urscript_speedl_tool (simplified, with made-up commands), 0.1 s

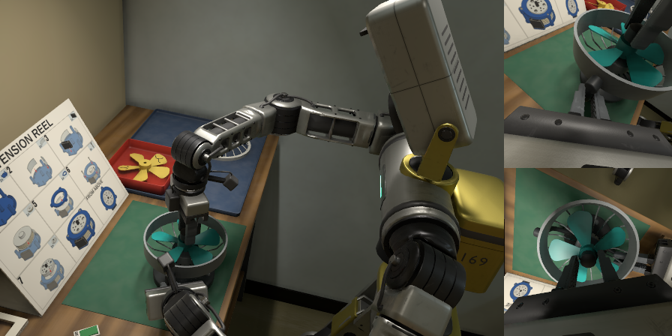R -56 677 735, 0 100 0, 42 0 -91, 36. L -79 753 646, -25 57 78, 95 0 31, 12. Base. Camera 1670, 7 56 83, 99 -12 0

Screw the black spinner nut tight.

right: speedl(in_tool([0.001, 0.001, 0.004, -0.01, 0.00, -0.41]), a=5)
right: rq_move(172)
left: speedl(in_tool([0.000, 0.000, 0.000, 0.00, 0.00, 0.00]), a=5)
left: rq_move(255)
set_base([0.000, 0.000, 0.00])
